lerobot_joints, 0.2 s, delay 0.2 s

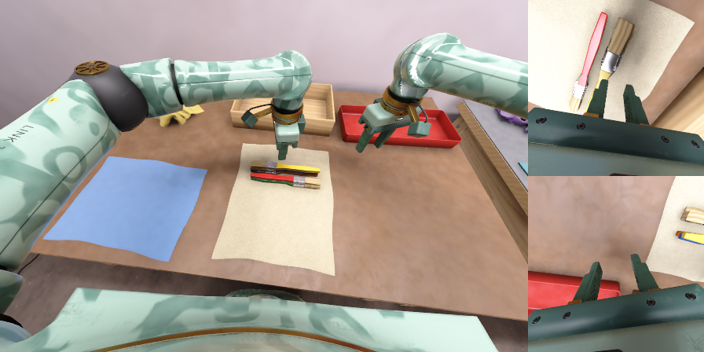R joints 99 48 -92 97 121 -105 63, 527 -256 98, -1 -1 -100, -34 94 0, 45. L joints 95 5 -92 78 118 -104 23, 512 -23 75, -1 0 -100, 99 13 -1, 25. Torso joints 259. Base. Camera 169 4 480, 54 3 -84, 6 -100 0
{"right_j1.pos": 98.8, "right_j2.pos": 47.8, "right_j3.pos": -92.2, "right_j4.pos": 97.1, "right_j5.pos": 121.3, "right_j6.pos": -105.2, "right_j7.pos": 62.5, "right_grip.pos": 41, "left_j1.pos": 95.4, "left_j2.pos": 5.5, "left_j3.pos": -92.3, "left_j4.pos": 78.0, "left_j5.pos": 118.1, "left_j6.pos": -104.3, "left_j7.pos": 22.9, "left_grip.pos": 23, "t1.pos": 259.0, "forward.pos": 0.0, "left.pos": 0.0, "turn_left.pos": 0.0}

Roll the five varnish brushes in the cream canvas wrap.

{"right_j1.pos": 98.8, "right_j2.pos": 47.8, "right_j3.pos": -92.2, "right_j4.pos": 97.1, "right_j5.pos": 121.3, "right_j6.pos": -105.2, "right_j7.pos": 62.5, "right_grip.pos": 41, "left_j1.pos": 97.5, "left_j2.pos": 6.7, "left_j3.pos": -94.2, "left_j4.pos": 75.8, "left_j5.pos": 120.0, "left_j6.pos": -102.9, "left_j7.pos": 35.3, "left_grip.pos": 23, "t1.pos": 259.0, "forward.pos": 0.2, "left.pos": -0.2, "turn_left.pos": 0.0}
